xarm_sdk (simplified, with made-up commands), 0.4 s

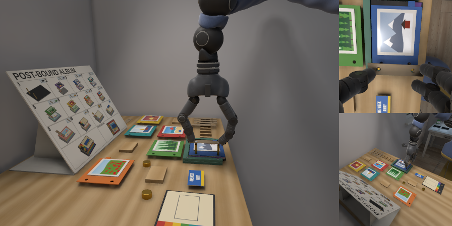R 551 -235 77, -2 -2 -100, -95 -32 2, 69, tips 0 -46 176, 15 51 178, -15 40 176. Base. Camera 347 365 295, 46 -85 -23, -88 -48 -1
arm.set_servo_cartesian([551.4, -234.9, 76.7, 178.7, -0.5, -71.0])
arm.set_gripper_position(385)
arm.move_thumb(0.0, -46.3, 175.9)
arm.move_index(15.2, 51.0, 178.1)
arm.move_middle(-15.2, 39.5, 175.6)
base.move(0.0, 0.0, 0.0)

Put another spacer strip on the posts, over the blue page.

arm.set_servo_cartesian([551.6, -235.5, 68.5, 178.8, -0.5, -71.0])
arm.set_gripper_position(302)
arm.move_thumb(0.0, -38.4, 175.0)
arm.move_index(15.2, 39.6, 177.3)
arm.move_middle(-15.2, 39.1, 175.5)
